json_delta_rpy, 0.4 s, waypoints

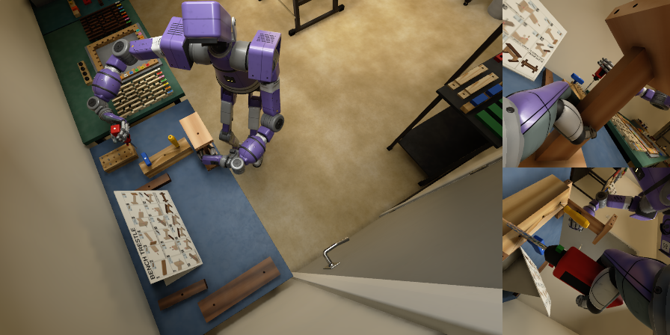R 498 -387 1070, 92 39 -3, -39 92 -1, 11, tips 16 25 123, 22 54 126, 5 47 122, -12 48 121. L 376 -69 914, -69 -70 -16, -69 71 -12, 13, tips 15 -24 124, 21 -52 126, 6 -52 125, -11 -50 119. Base. Camera 864 396 2111, -34 -15 -93, -25 97 -6

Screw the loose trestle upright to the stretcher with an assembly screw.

{"right": {"position": {"x": 12.4, "y": -97.4, "z": -1.9}, "rotation": {"roll": -1.5, "pitch": 0.5, "yaw": -14.7}, "grip": 0.00, "thumb": {"thumb_x": 1.2, "thumb_y": 12.8, "thumb_z": -2.7}, "index": {"index_x": -1.6, "index_y": -12.9, "index_z": -4.9}, "middle": {"middle_x": 0.0, "middle_y": -0.1, "middle_z": 0.0}, "ring": {"ring_x": 0.5, "ring_y": -2.4, "ring_z": -0.9}}, "left": {"position": {"x": -0.5, "y": 0.1, "z": -2.2}, "rotation": {"roll": 0.0, "pitch": -0.2, "yaw": -0.1}, "grip": 0.00, "thumb": {"thumb_x": 3.5, "thumb_y": -53.0, "thumb_z": -28.0}, "index": {"index_x": -3.3, "index_y": 38.1, "index_z": -24.1}, "middle": {"middle_x": -0.6, "middle_y": 9.1, "middle_z": -5.0}, "ring": {"ring_x": 0.5, "ring_y": 5.0, "ring_z": -2.3}}}
